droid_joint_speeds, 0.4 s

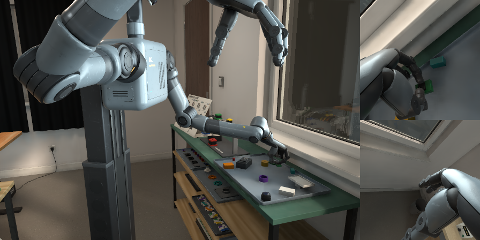R joints 0 81 40 103 -102 95 -165, 456 -441 523, 0 0 -100, 98 -18 0, 96, tips 17 -13 122, 29 106 123, 6 107 125, -18 107 121. L joints 14 14 -12 74 -11 -58 50, 617 313 37, 0 0 -100, -87 -49 0, 1, tips 17 -34 108, 25 -58 109, 6 -44 64, -13 -42 57. Torso joints 806. Base. Camera 465 -928 515, -25 94 -21, 97 26 -2

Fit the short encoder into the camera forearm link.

[0.00, 0.00, 0.01, 0.00, 0.00, 0.00, 0.00, 0.00, 0.000, 0.000, 0.000, 0.000, 0.000, 0.000, 0.000, 0.000, 0.000, 0.000, 0.000, 0.000, -0.02, 0.01, 0.03, 0.16, 0.03, -0.13, -0.06, 1.00, 0.000, 0.000, 0.000, 0.000, 0.000, 0.000, 0.000, 0.000, 0.000, 0.000, 0.000, 0.000, 0.000, 0.000, 0.000, 0.000]
